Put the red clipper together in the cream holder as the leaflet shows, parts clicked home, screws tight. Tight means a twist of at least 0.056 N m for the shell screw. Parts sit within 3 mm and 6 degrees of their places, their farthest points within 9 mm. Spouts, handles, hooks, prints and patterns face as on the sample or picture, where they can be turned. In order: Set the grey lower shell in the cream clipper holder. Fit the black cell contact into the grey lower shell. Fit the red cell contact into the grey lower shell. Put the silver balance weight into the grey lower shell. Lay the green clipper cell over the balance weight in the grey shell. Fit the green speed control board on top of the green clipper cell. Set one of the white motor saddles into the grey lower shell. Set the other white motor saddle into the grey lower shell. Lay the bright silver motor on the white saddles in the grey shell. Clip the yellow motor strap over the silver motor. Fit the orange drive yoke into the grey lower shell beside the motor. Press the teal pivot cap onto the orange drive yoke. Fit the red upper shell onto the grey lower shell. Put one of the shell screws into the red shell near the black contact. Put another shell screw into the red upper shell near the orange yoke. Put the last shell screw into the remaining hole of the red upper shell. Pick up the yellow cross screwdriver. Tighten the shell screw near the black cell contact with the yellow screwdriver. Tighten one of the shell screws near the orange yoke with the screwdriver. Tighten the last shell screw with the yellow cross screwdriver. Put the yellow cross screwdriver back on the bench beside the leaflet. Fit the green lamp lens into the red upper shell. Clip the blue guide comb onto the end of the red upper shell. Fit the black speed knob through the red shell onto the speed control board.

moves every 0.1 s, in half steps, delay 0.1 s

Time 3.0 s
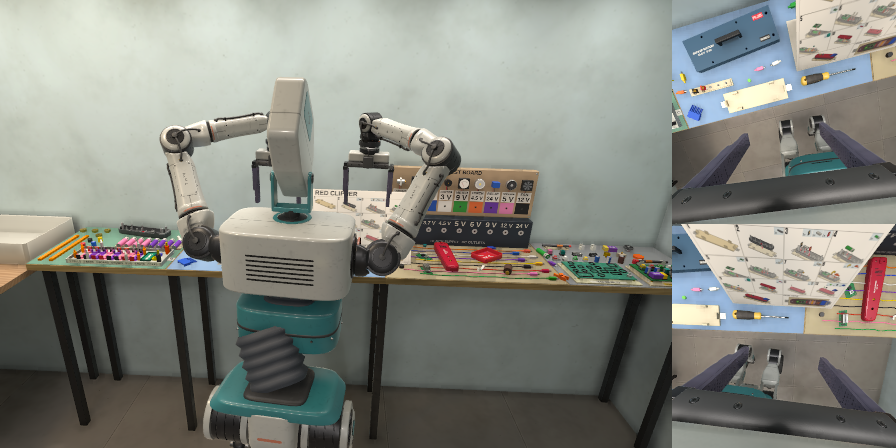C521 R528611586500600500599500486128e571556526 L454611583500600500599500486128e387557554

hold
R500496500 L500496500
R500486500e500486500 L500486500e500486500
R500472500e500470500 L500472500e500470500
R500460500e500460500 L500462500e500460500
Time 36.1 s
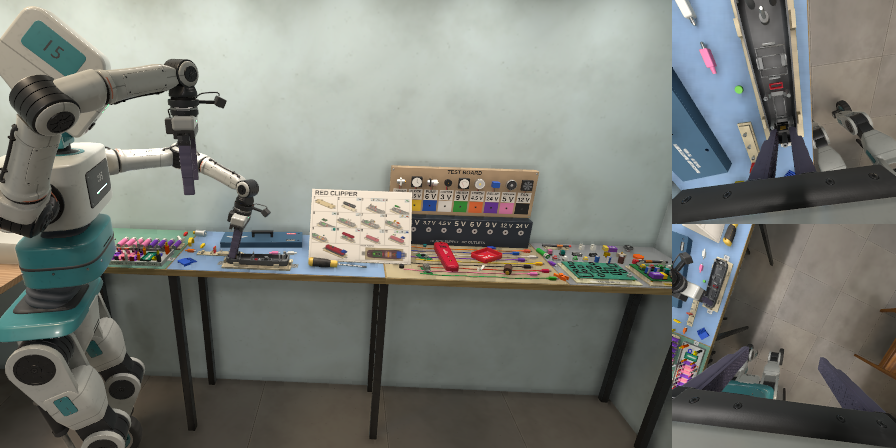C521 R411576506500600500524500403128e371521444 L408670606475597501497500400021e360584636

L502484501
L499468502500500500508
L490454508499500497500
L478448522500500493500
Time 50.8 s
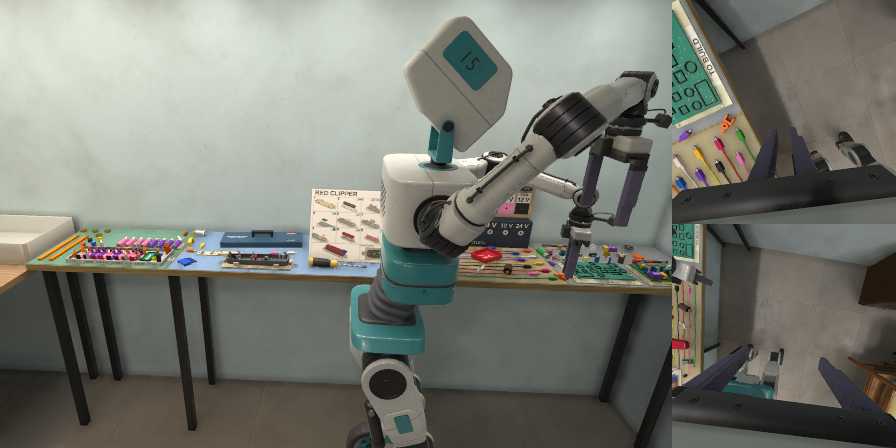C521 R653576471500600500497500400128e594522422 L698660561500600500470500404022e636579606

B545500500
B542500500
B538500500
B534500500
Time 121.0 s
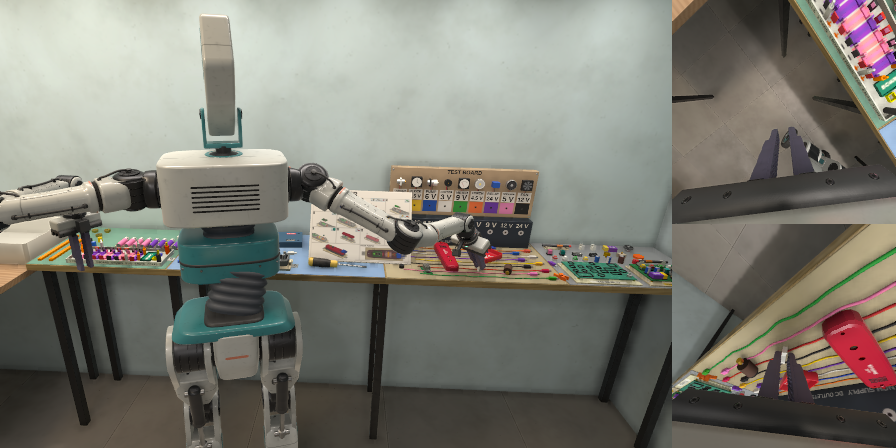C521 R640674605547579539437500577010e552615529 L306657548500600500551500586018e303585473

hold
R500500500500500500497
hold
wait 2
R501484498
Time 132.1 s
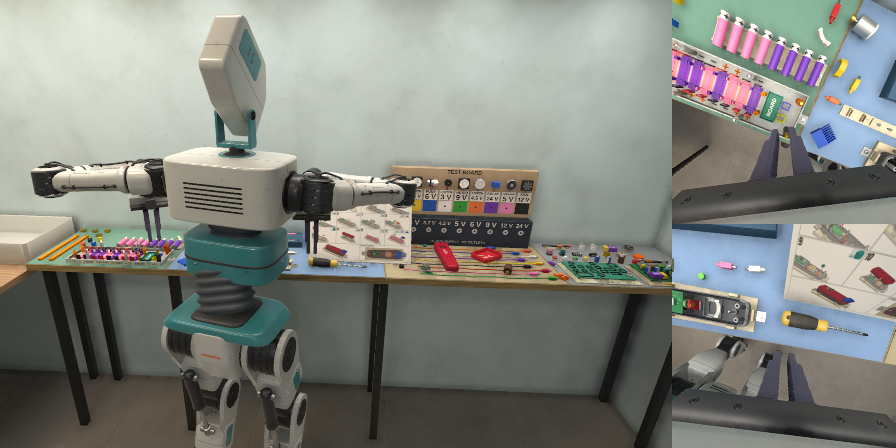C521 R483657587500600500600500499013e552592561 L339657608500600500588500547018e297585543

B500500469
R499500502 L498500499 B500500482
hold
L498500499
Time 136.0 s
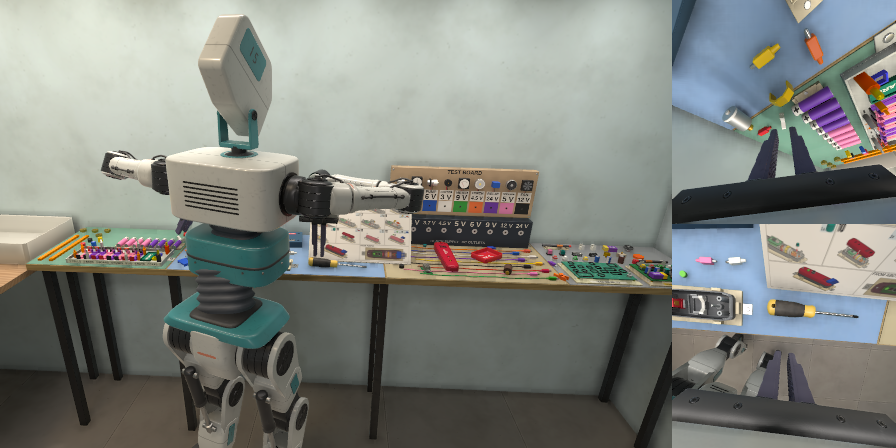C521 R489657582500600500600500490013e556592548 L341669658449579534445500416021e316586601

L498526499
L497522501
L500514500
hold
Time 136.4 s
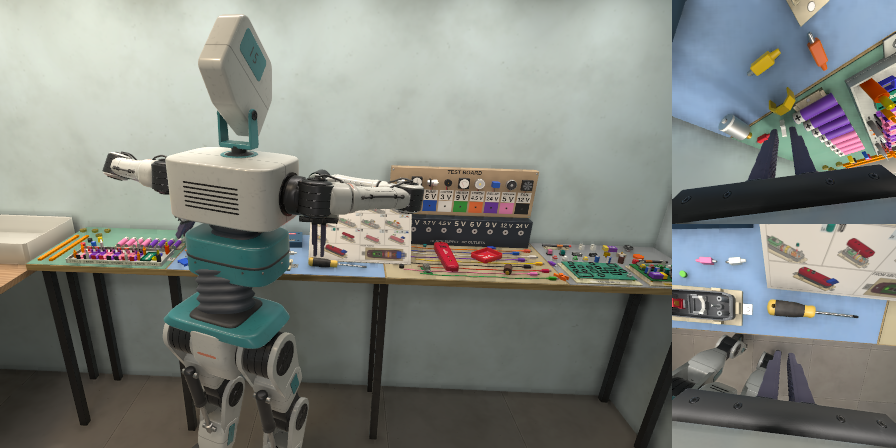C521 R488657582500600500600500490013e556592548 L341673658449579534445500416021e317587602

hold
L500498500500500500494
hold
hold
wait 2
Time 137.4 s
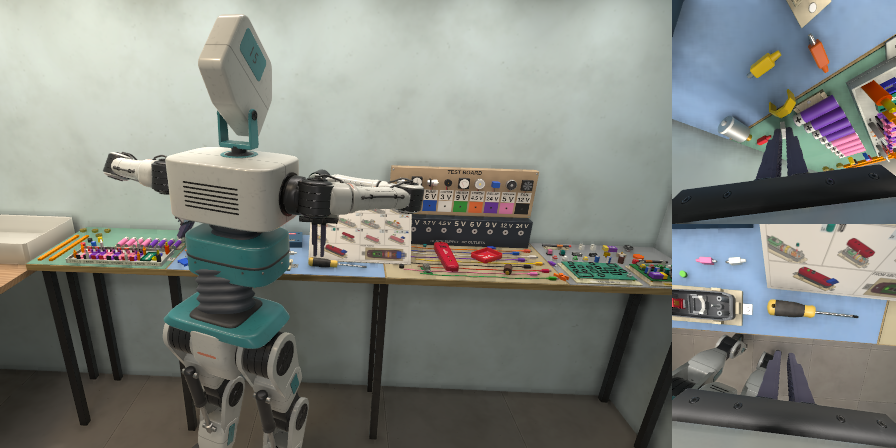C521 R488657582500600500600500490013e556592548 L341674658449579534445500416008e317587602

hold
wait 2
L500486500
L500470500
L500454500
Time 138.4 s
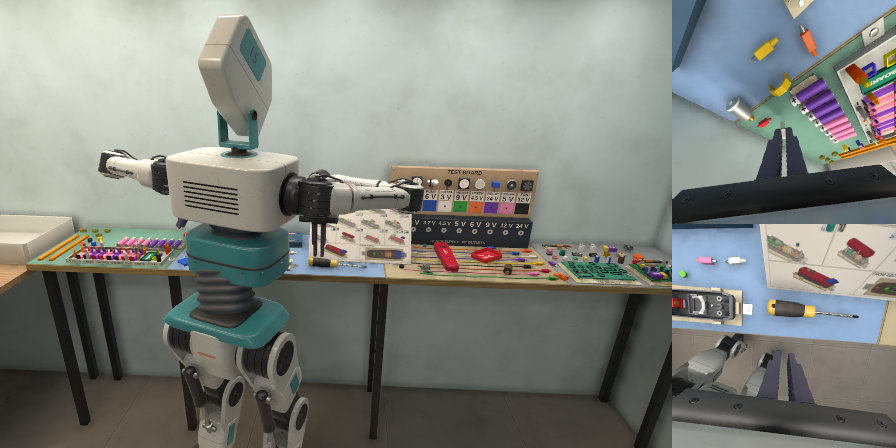C521 R488657582500600500600500490013e556592548 L341660658449579534445500417007e314585599

Re500502500 L560458461499452502500e561488574
L586482447499436502500e590488599
Re500500500 L603494436499428502500e610480598
L610500432499424502500e618468583
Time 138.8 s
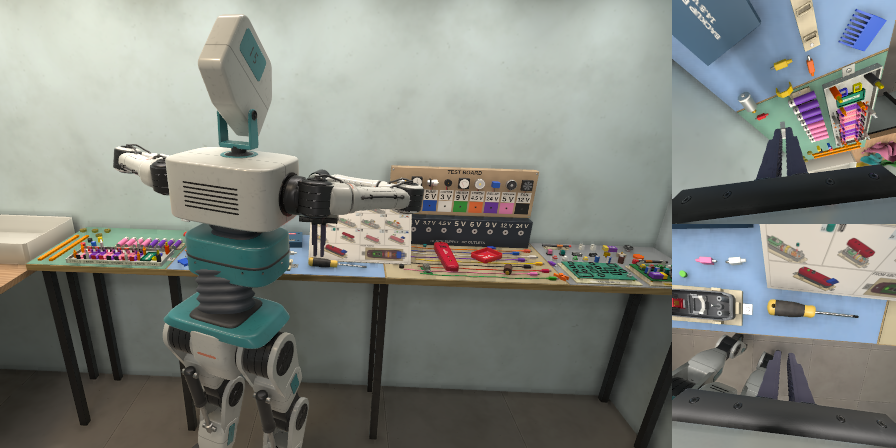C521 R489657582500600500600500490013e556592548 L354650650441579516473500404007e325582611

L610500432500422500500e612456563
L613500431500422500500e603452544
L615500432498424499500e594464532
L618500435499424497500e572490522
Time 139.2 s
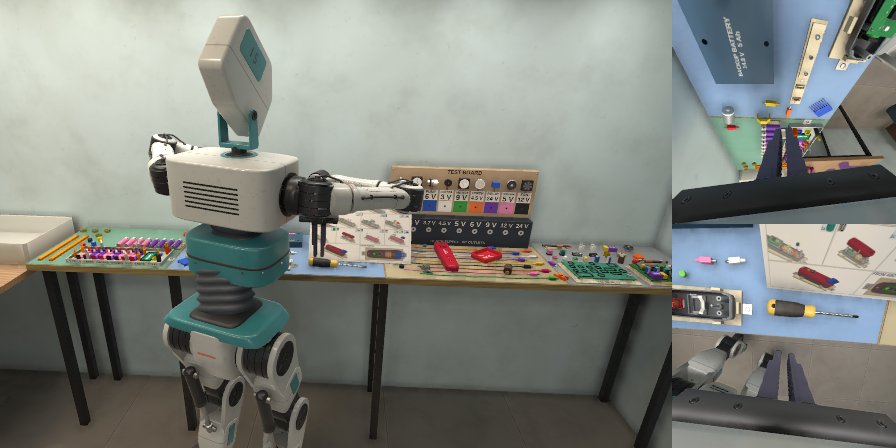C521 R489657582500600500600500490013e556592548 L378650635441579481530500405007e349574626

L620502436499422497500e555506515
L620502436499422497500
L621502437501422498500
L623502438501424498500
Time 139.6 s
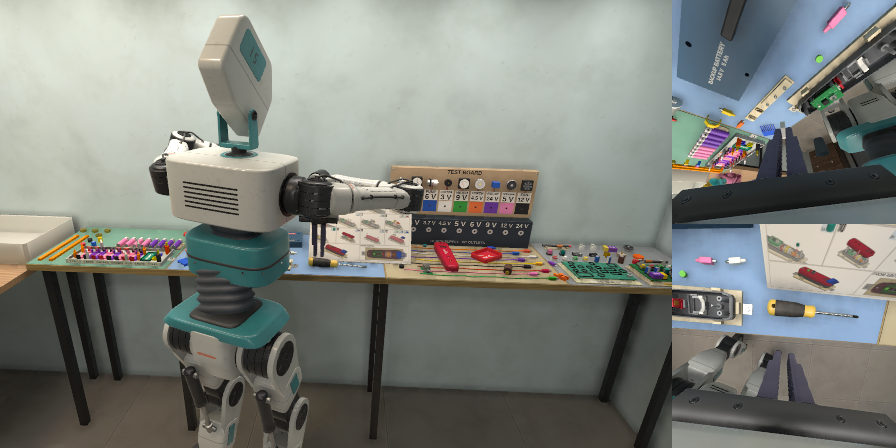C521 R488657582500600500600500490013e556592548 L404650621461579452578500437007e363573630

L619506445499426497500
L595512458499436497500
L568522471499452497500
L541532482499472497500
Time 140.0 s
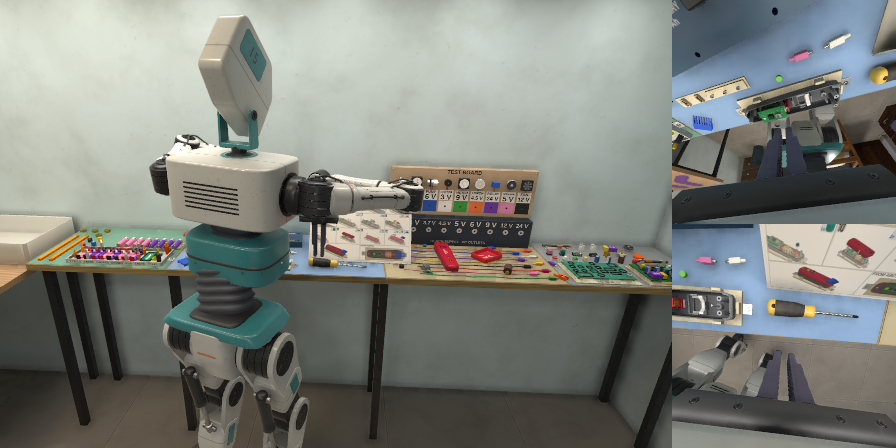C521 R489657582500600500600500490013e556592548 L428651609490579440599501485007e365576631

L523540491
L509544497
L503544499
L499538502
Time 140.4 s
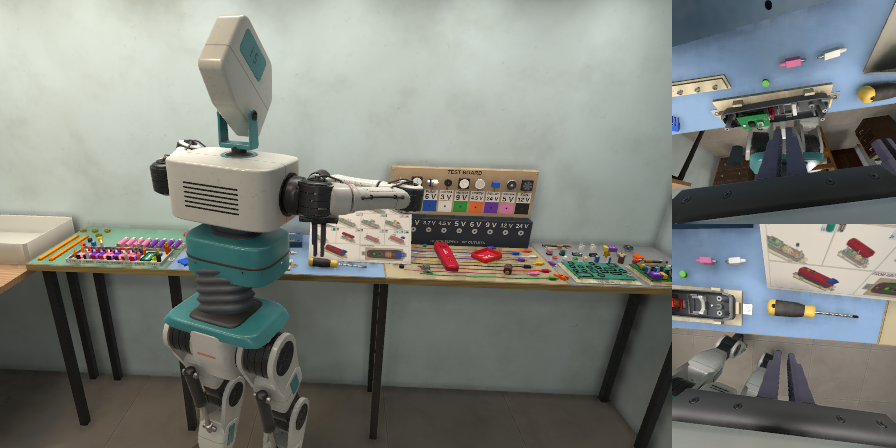C521 R489657582500600500600500490013e556592548 L435659606498579439600500497007e367581631

L500530500
L500518500
hold
hold
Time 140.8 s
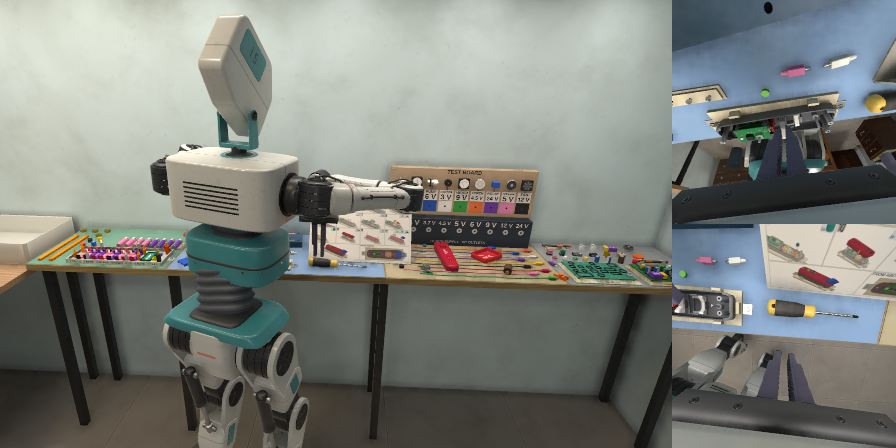C521 R489657582500600500600500490013e556592548 L435665606498579439600500497007e367585631

L500500500
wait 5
L501508498500498500500e500494500
L501516498500496500500
L500520500
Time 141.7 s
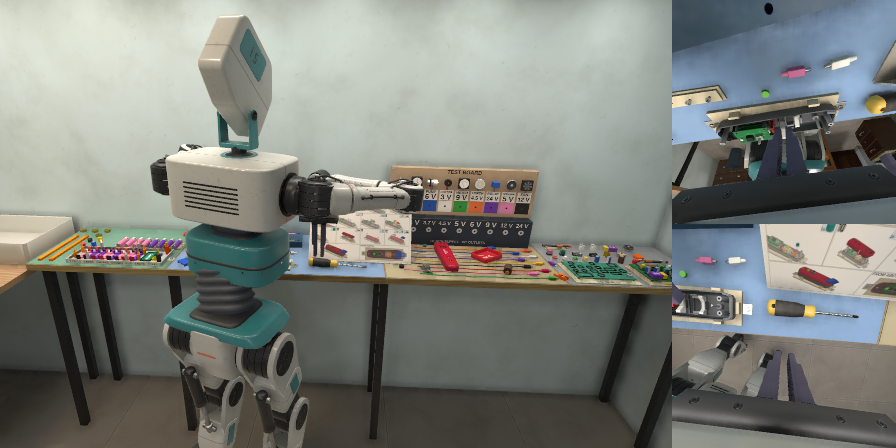C521 R488657582500600500600500490013e556592548 L435666606499579439600500498007e368584631

L500520500500498500500
L500520500
L501518498
hold
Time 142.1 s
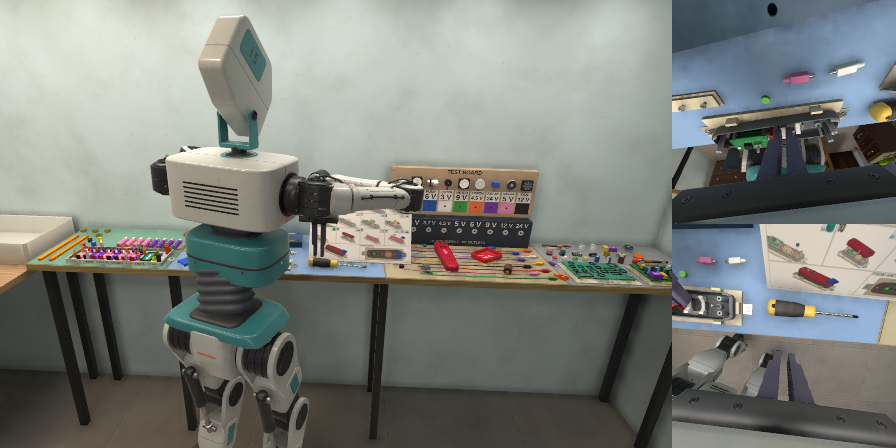C521 R488657582500600500600500490013e556592548 L435670606500579439600500499007e368586631

L500502500
hold
hold
L500502500500500500505
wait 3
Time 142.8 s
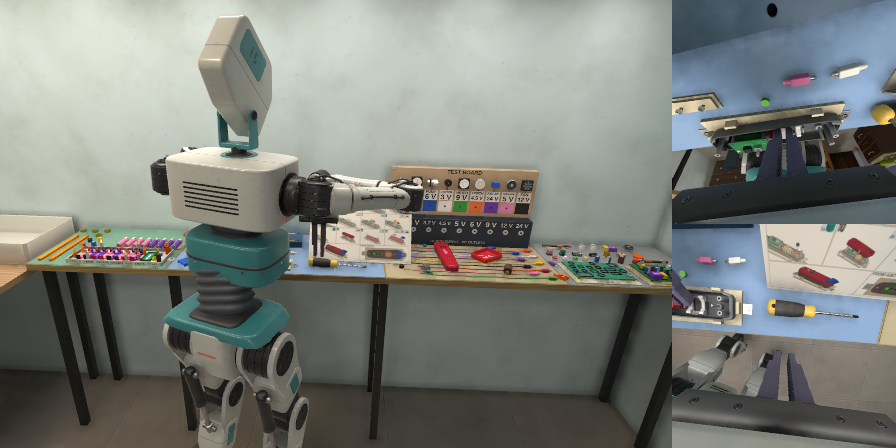C521 R488657582500600500600500490013e556592548 L435671606500579439600500499007e368587631

hold
hold
L500492500
L500478500
L499456502
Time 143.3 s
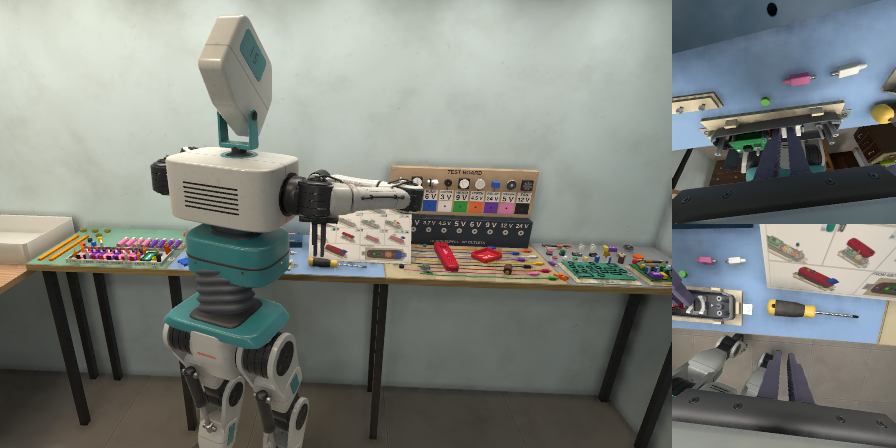C521 R489657582500600500600500490013e556592548 L435670606500579439600500499012e368587631

L499436502
L478442519507502500537
L443470546518504498500e443462488
L416492569526506498500e424466481
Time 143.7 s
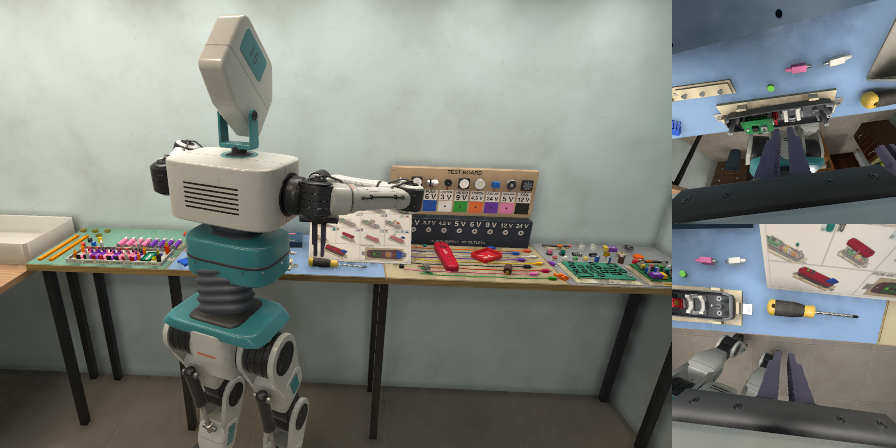C521 R489657582500600500600500490013e556592548 L431659609500582442600499498013e364581630

L405502578528506497500e423472475
L403504580530506498500
L403502580532506499500
L402502582532506499500
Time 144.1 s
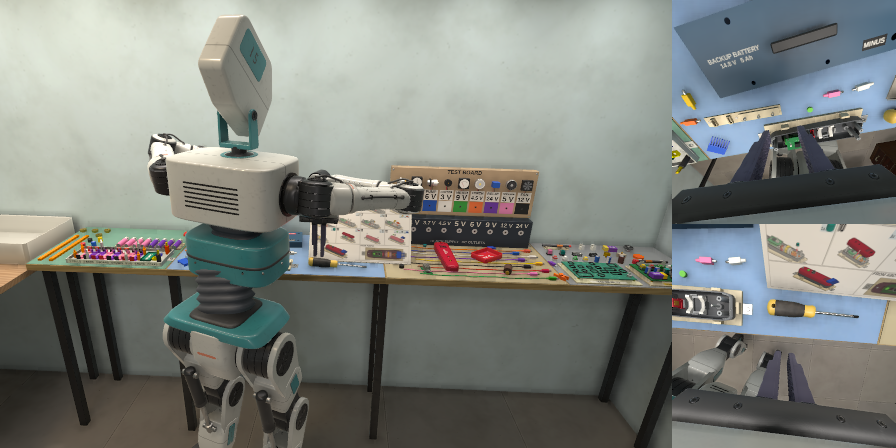C521 R489657582500600500600500490013e556592548 L413659624500591459600498495049e346574625

L402504582530506498500
L402504582530506498500e433498453
L404502583533506498500e438502452
L404500583533506498500e441510448
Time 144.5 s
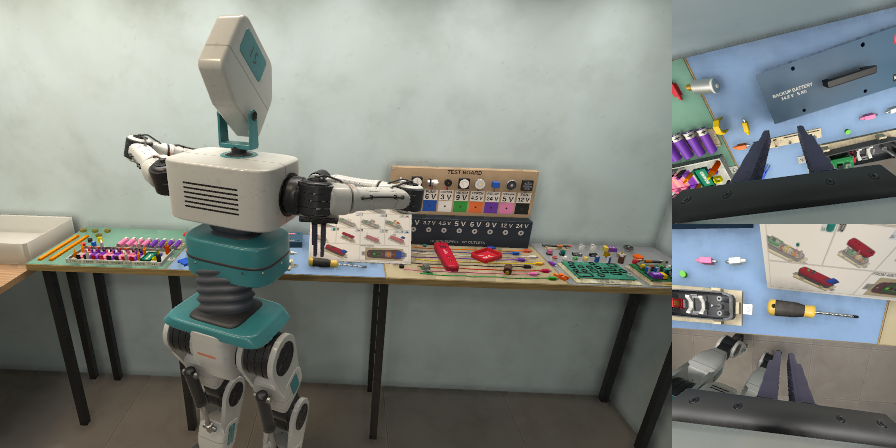C521 R488657582500600500600500490013e556592548 L391659642501598482599497490049e330574615

L404500583532506499500e445512446
L406502579530506498500e452514449
L411500575530506498500
L427508562524504499500
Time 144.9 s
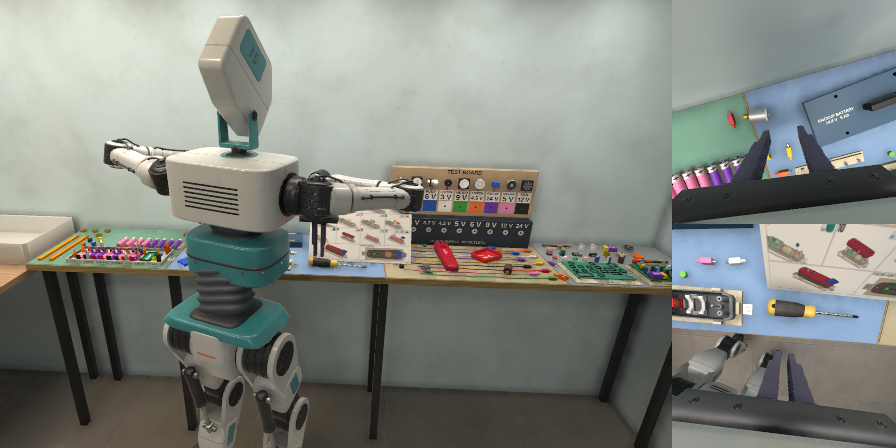C521 R489657582500600500600500490013e556592548 L367659662503600508599498484049e317577603

L452522540516502501500
L476528522509502501500
L492530509
L497524501
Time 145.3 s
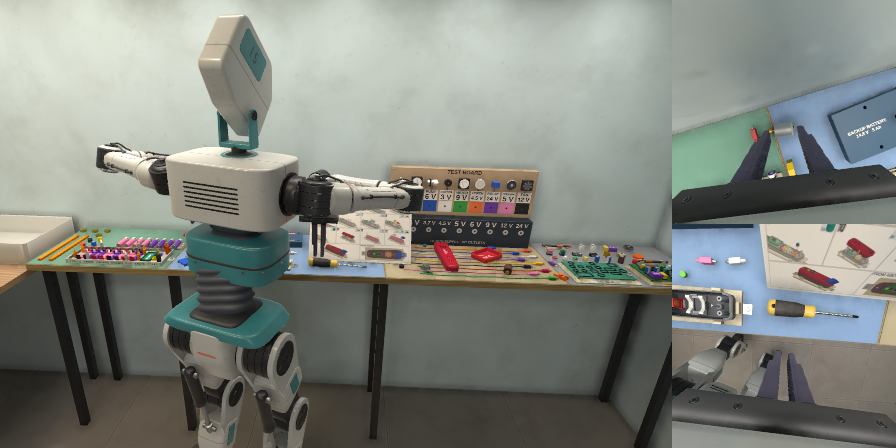C521 R489657582500600500600500490013e556592548 L358664670503598518598500482049e313580598

hold
L500502500
hold
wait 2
L502514501
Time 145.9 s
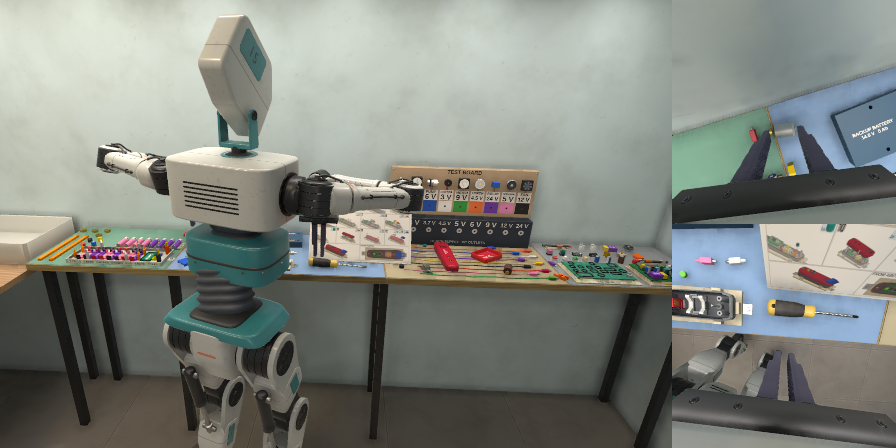C521 R489657582500600500600500490013e556592548 L358666670503598518598500482049e314580599

L502528501501502498500
L502532501
L500526500
L500514500
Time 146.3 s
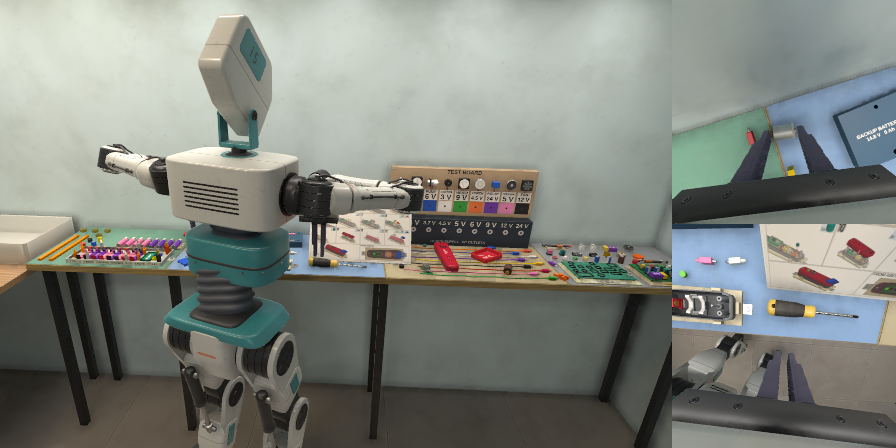C521 R488657582500600500600500490013e556592548 L358671670504598519598500481049e314581599

hold
L500500500
L500500500500500500494
hold
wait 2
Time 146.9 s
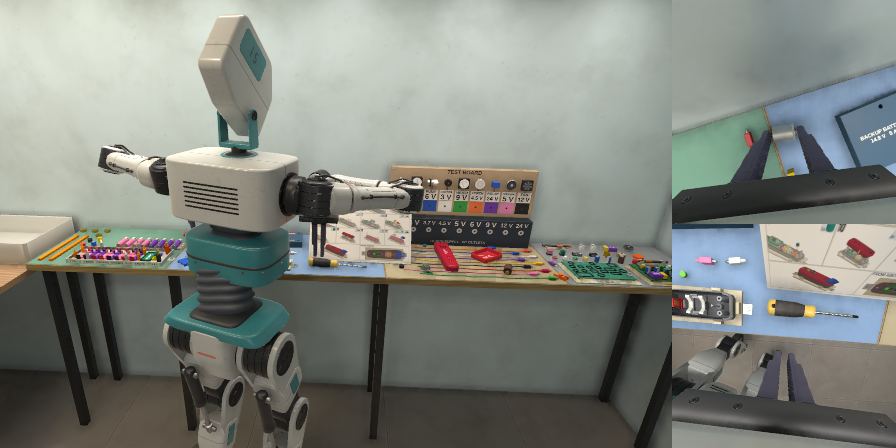C521 R488657582500600500600500490013e556592548 L358673670504598519598500481049e315581600

hold
L500500500500500500494
hold
L500500500500500500494
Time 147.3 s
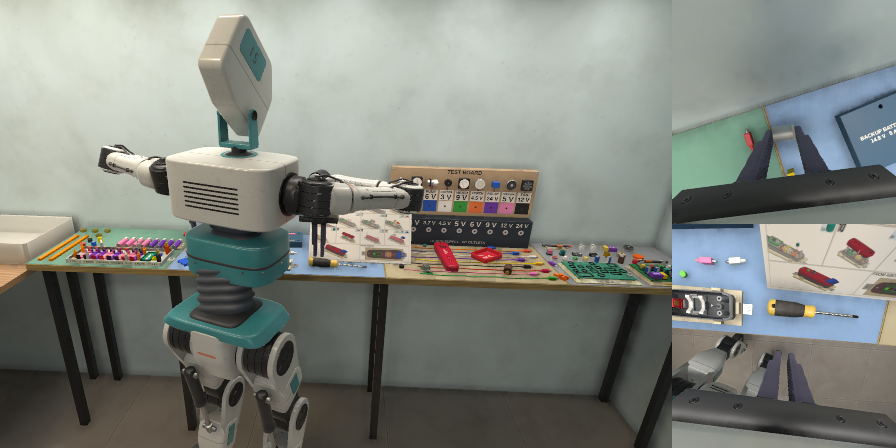C521 R488657582500600500600500490013e556592548 L358673670504598519598500481040e315581600

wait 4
L500484500
L500464500
L503440499
L505424496500502500500
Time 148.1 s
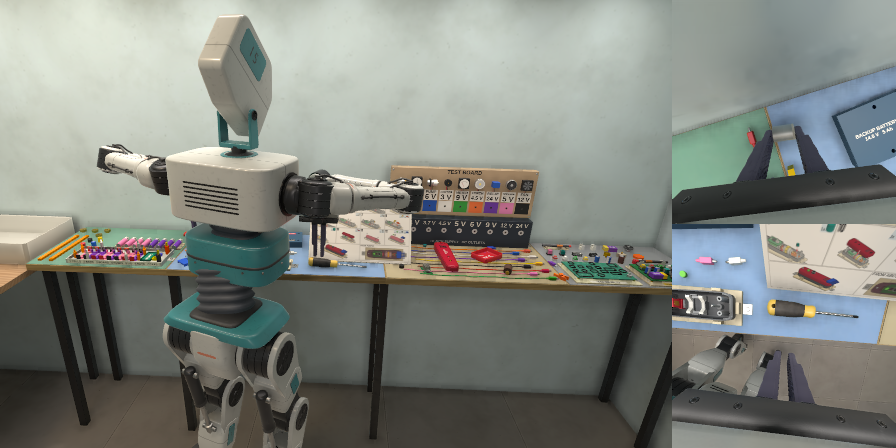C521 R488657582500600500600500490013e556592548 L358668670504598519598500481040e314581599

L517428485501518503500
L536444471498536506500
L556468456498558511500
L571490444497576512500
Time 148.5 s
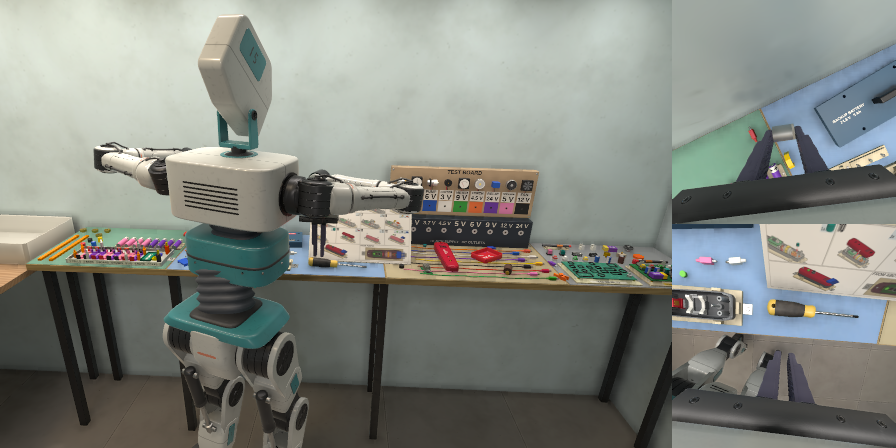C521 R488657582500600500600500490013e556592548 L362655667504598518595502468040e312579596

L575500437497582512500e513486516
L578500434497582512500
L579498435499582512500
L579500435497582512500
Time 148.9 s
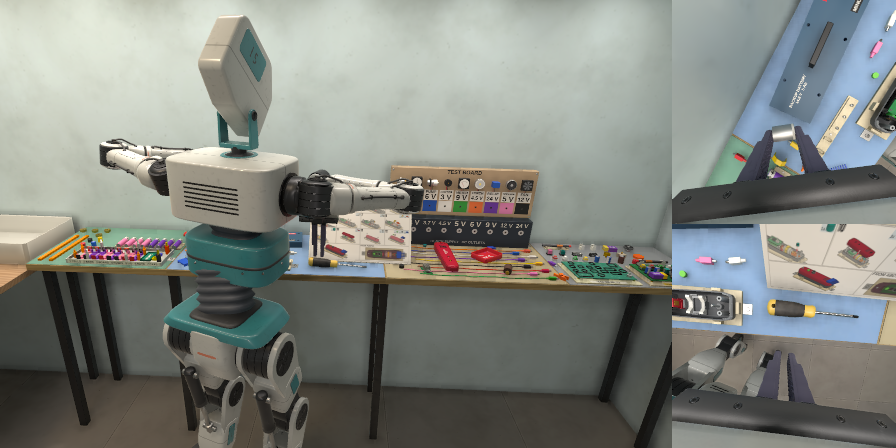C521 R488657582500600500600500490013e556592548 L379653654504599514558509419040e315577600

L577500436497582512500
L577500436498584511500e549476545
L578500437497584508500
L578498437496582507500
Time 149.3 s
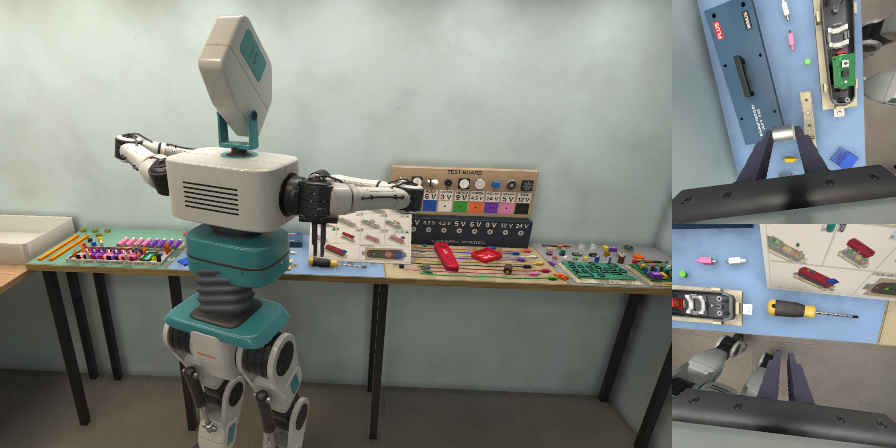C521 R488657582500600500600500490013e556592548 L398653637502599510489510401040e324573610

L577500436497582505500
L578500437496584502500e570484542
L579500435495584504500e582480543
L579500435495582504500e589484540
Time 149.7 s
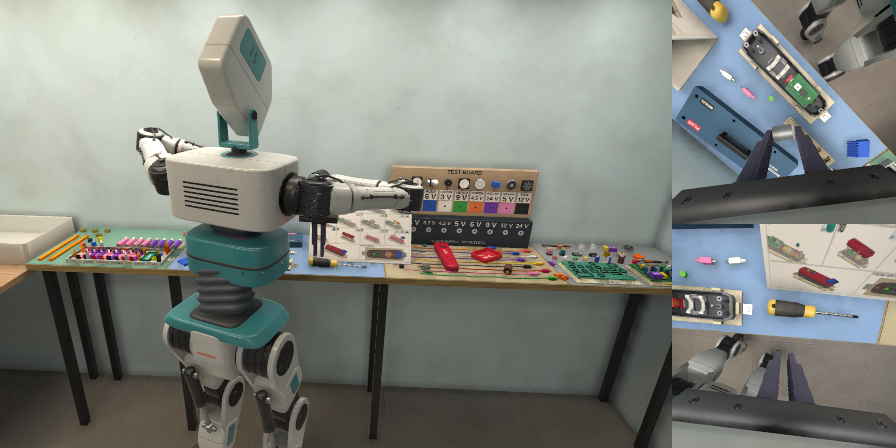C521 R488657582500600500600500490013e556592548 L413653625503600506438506422040e338569620

L577498436495582504500e590490534
L574498439496582502500e595494527
L560506449498572503500e585502521
L546514463499558502500e563506513
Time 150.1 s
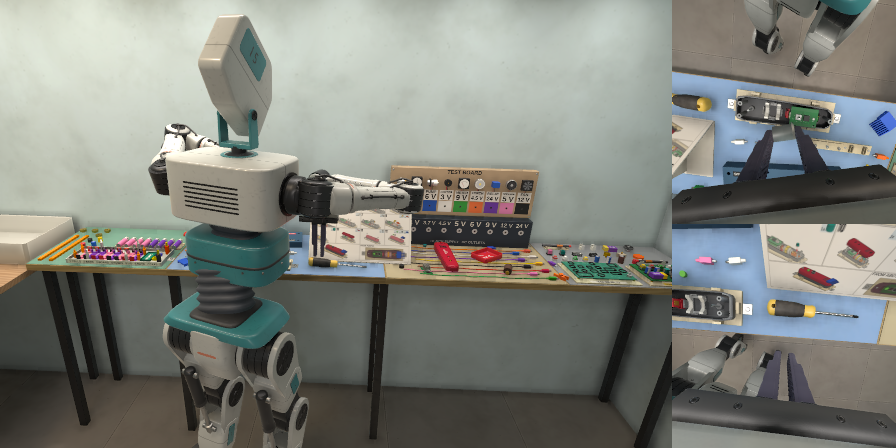C521 R489657582500600500600500490013e556592548 L432654609501600501402501482040e359566628

L530526477497534501500e542512509
L516534487498512499500
L509534494
L501530498
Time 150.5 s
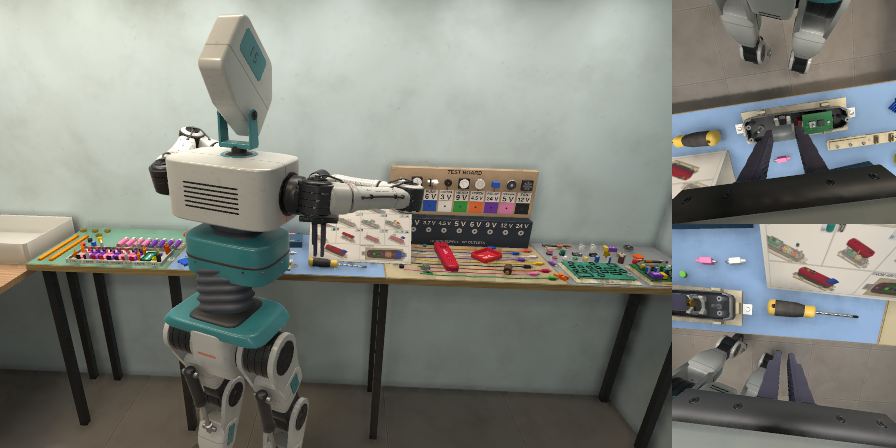C521 R489657582500600500600500490013e556592548 L438660605500600500400500504040e371569630

L500518500
hold
hold
hold
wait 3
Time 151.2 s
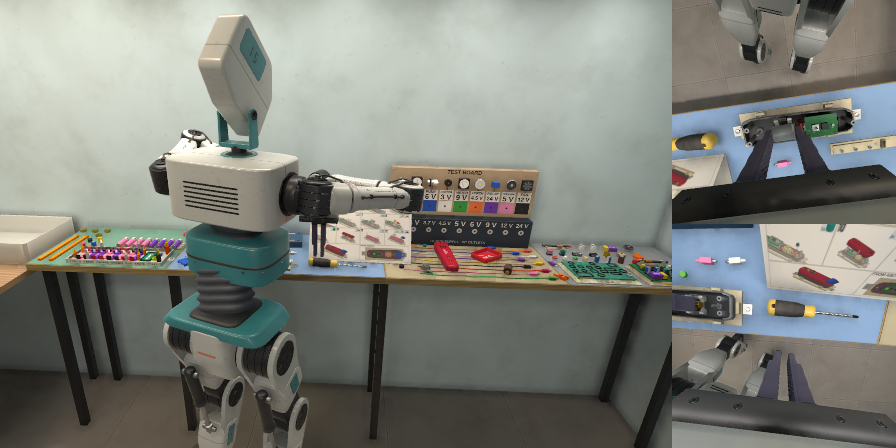C521 R488657582500600500600500490013e556592548 L438663605500600500400500503040e372571631

L500508500
L500516500499500502500
L500520500
L500518500
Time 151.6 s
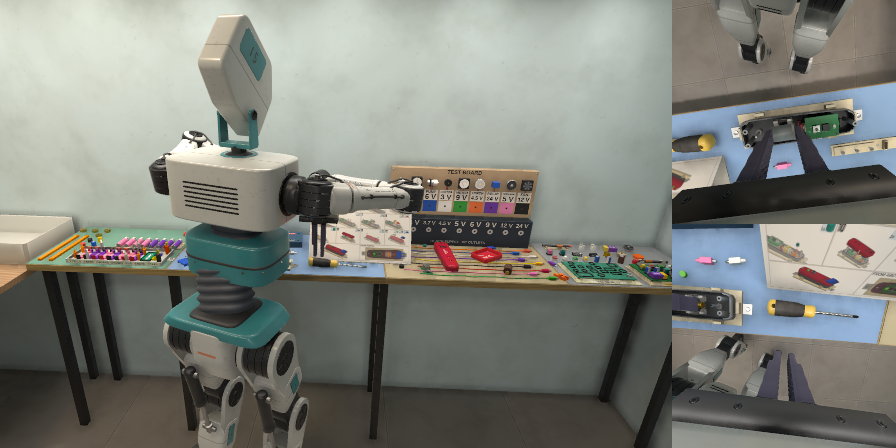C521 R488657582500600500600500490013e556592548 L438665605500600500400500503040e372572631

L500516500
L500514500
L500510500
hold
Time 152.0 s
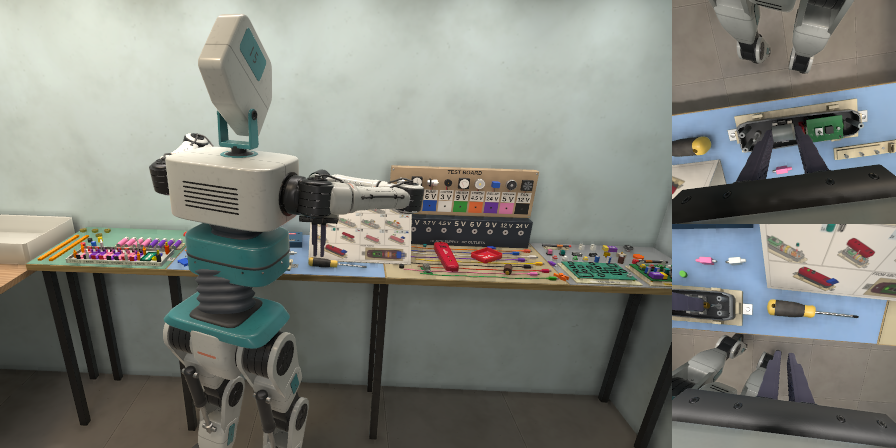C521 R488657582500600500600500490013e556592548 L438669605500600500400500503040e373575631

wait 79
L500500500
hold
hold
hold
L500500500500500500510
L500500500500500500503
hold
L500492500
L498478499500500500508
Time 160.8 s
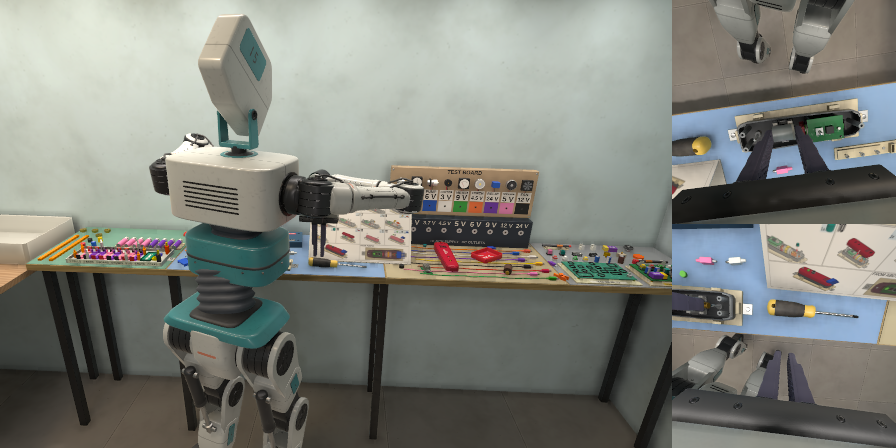C521 R489657582500600500600500490013e556592548 L438669605500600500400500503040e373575631

L489462505500494500500
L477452513500486500500
L448464528502472501500
L419486542500456500500
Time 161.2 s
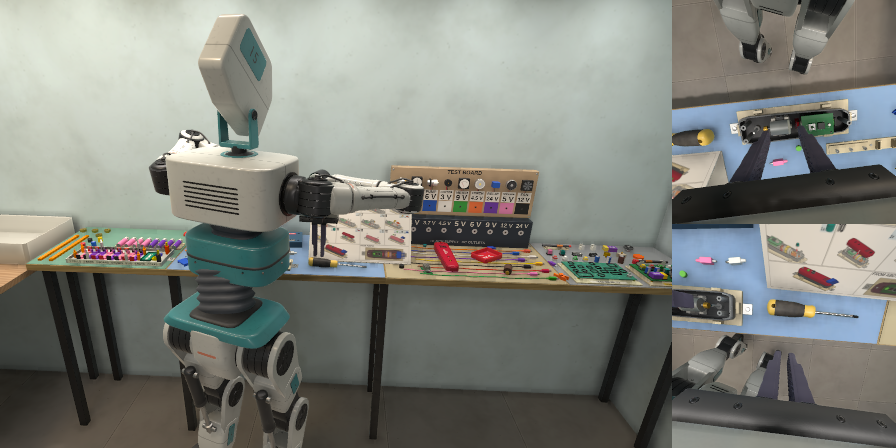C521 R489657582500600500600500490013e556592548 L436661606500600500400500498051e368571630

L401498552500446500500e378500467
L395500553500442500500e384500454
L398500552501442503500
L398500552501444503500
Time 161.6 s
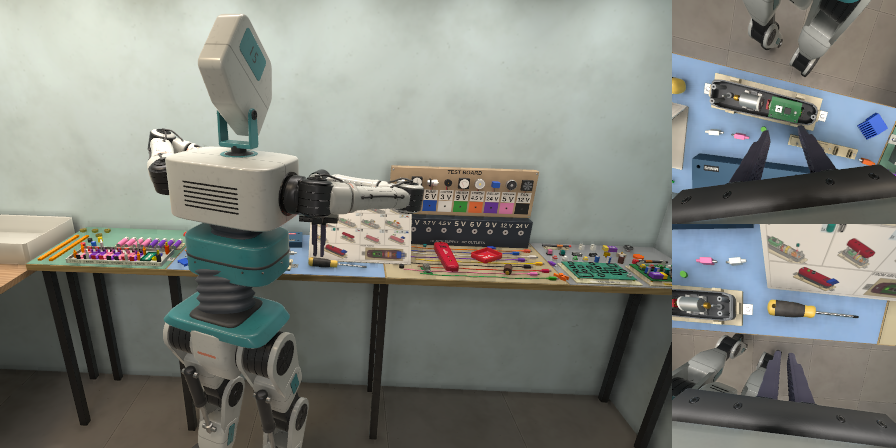C521 R488657582500600500600500490013e556592548 L418659615500600500406500466051e343570623

L398500552500444500500
L396502551500444500500
L395502553501444503500
L397500554501444503500
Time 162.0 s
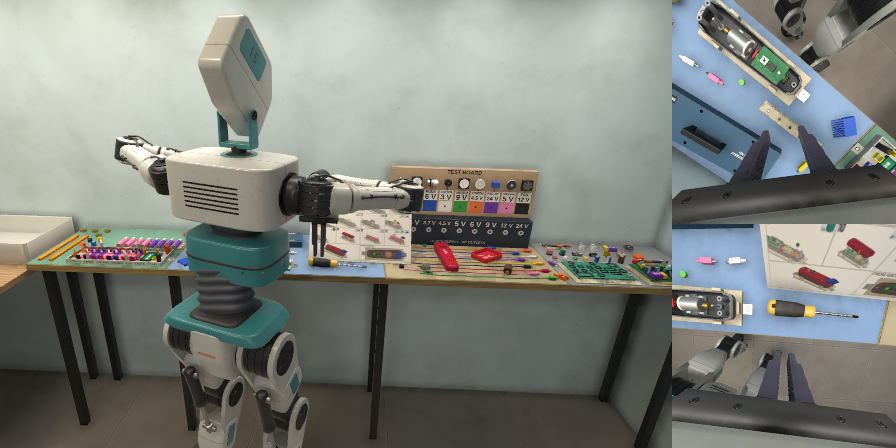C521 R488657582500600500600500490013e556592548 L393659628501600500434500425051e322575608

L398498555501444503500
L398500552501444503500
L405502549502446501500
L415504544502450501500
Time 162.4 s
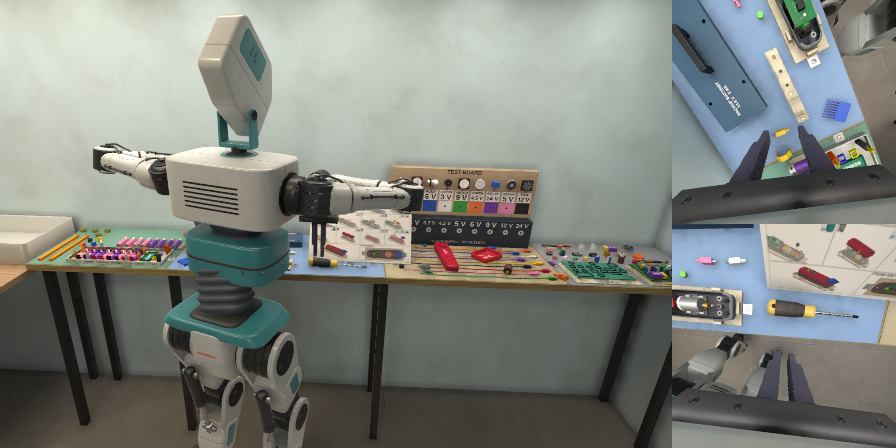C521 R488657582500600500600500490013e556592548 L370659639500600499471499404051e311580594

L436514532501464503500
L463526519501480503500
L483530511502492501500
L495528504
